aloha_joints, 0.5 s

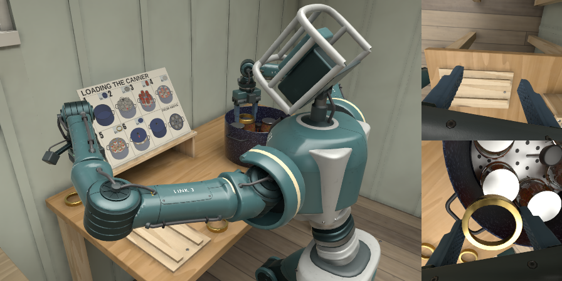R joints 114 62 -105 97 -78 95 -122, 457 -338 223, -1 0 -100, -40 -92 0, 73. L joints 121 68 -106 95 102 -101 106, 439 398 261, 0 0 -100, 99 -17 0, 74. Torso joints 307. Base. Camera -247 755 765, 56 -69 -45, -77 -64 1
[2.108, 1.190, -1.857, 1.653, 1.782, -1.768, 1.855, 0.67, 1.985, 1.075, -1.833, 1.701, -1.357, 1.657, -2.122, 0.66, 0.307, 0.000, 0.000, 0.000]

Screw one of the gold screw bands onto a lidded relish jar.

[2.107, 1.191, -1.858, 1.655, 1.781, -1.766, 1.855, 0.67, 1.882, 0.909, -1.857, 1.184, -1.387, 1.609, -2.536, 0.57, 0.308, 0.000, 0.000, 0.000]
